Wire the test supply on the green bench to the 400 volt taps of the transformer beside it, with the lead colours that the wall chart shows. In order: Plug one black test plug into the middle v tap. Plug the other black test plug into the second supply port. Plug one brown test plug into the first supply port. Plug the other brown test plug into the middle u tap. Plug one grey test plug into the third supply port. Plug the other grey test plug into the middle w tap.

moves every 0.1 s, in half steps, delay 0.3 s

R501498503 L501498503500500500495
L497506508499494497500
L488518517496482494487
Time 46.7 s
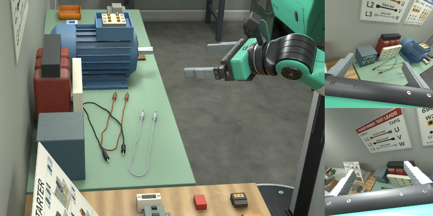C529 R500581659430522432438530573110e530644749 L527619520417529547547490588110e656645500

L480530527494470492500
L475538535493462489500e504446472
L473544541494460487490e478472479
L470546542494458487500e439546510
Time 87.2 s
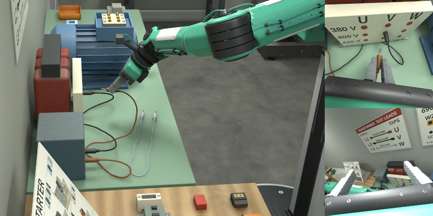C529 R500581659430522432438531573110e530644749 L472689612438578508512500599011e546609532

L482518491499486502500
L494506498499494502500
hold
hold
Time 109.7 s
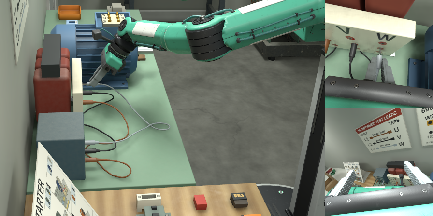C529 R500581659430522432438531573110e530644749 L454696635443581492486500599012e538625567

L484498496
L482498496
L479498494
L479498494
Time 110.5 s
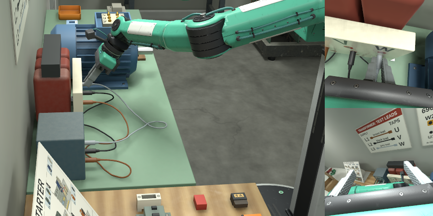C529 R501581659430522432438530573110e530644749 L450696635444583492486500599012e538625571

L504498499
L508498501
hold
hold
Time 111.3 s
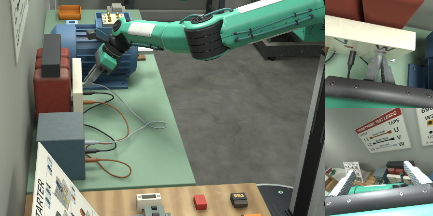C529 R500581659430522432438531573110e530644749 L450696635442581492485500599012e538625569

L503498499500500500514
hold
hold
hold
hold
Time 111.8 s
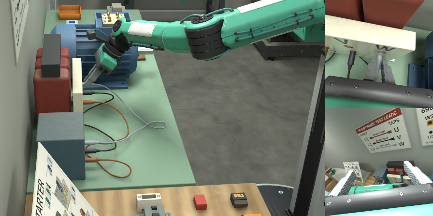C529 R500581659430522432438531573110e530644749 L450696635442581492485500599022e538625569

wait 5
L503496497
hold
hold
hold
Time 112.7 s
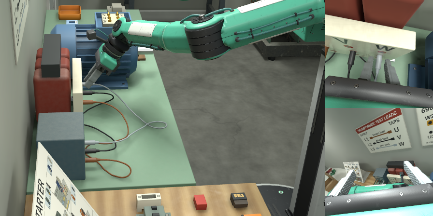C529 R500581659430522432438531573110e530644749 L450696635442581492485500599026e538625569

L516478502e496484492
L533454501500500500506
L553430494499500502500
L566418481499500502511
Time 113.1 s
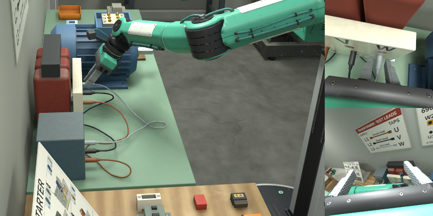C529 R500581659430522432438531573110e530644749 L451696634442581492485500599026e538625569

L576414461501500504500
L579416445500500506512
L580418437498500506500
L579418439498500506511e525452418
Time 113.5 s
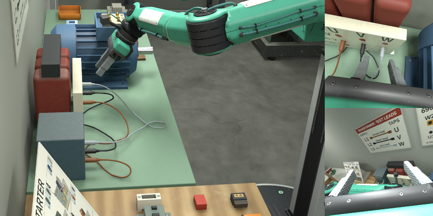C529 R500581659430522432438531573110e530644749 L462681632441580492486500599043e538618559

L574422442498498506500
L568430448498498506504
L553446459
L536464470499500502500
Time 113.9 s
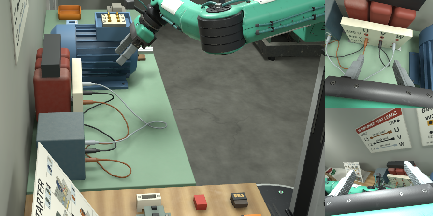C529 R500581659431522432438531573110e530644749 L478664620437577491486500599066e542608540

L519480483
hold
hold
hold
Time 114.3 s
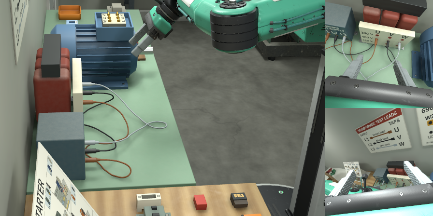C529 R500581659430522432438531573110e530644749 L488654612435575491486500599070e547602529

hold
hold
hold
hold
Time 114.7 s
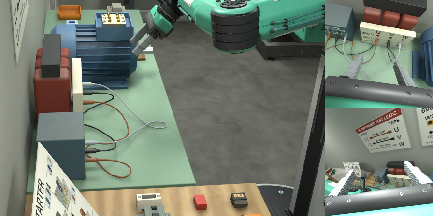C529 R500581659430522432438531573110e530644749 L488654612435576490485500599070e548602528

hold
hold
hold
hold
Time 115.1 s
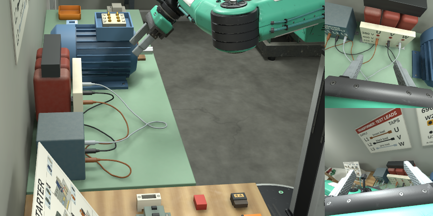C529 R500581659430522432438531573110e530644749 L488654612435576490485500599070e548602529

hold
hold
hold
hold
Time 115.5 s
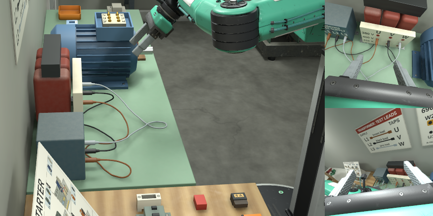C529 R500581659430522432438531573110e530644749 L488654612435576490485500599070e548602529

done
